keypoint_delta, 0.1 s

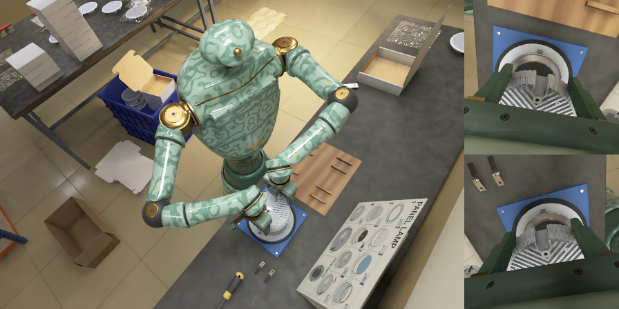R -71 950 316, -2 100 -2, -74 0 67, 81. L 27 954 427, 2 100 1, 76 -1 -65, 81. Base. Camera 1087, -14 83 54, 99 17 0

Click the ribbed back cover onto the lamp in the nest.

R502534508500501508505501500 L500533501494500499500500493 B500500500
